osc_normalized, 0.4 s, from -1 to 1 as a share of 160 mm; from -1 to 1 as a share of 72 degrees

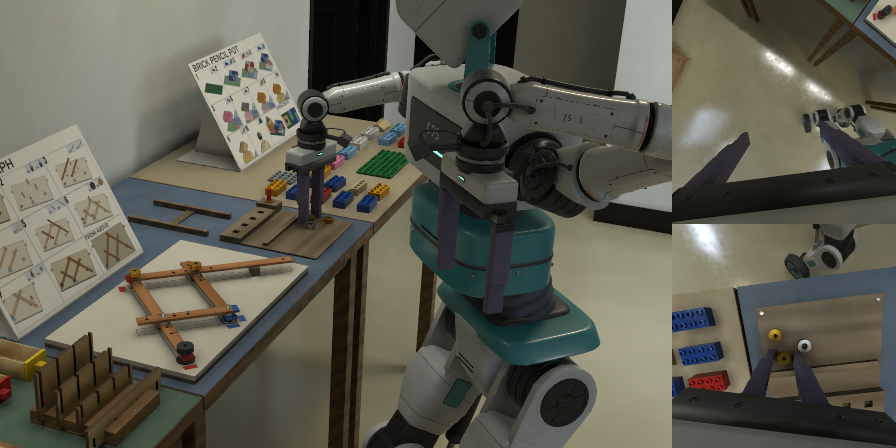R 164 -561 22, 0 0 -100, 85 53 0, 36. L 282 403 321, 0 0 -100, 0 -100 0, 128. Base. Camera 924 1537 942, -34 -86 -39, -94 35 4

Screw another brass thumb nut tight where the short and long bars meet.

[0.000, -0.001, -0.002, 0.000, 0.000, 0.000, 1.00, 0.000, 0.000, 0.000, 0.000, 0.000, 0.000, -1.00, 0.000, 0.000, 0.000]
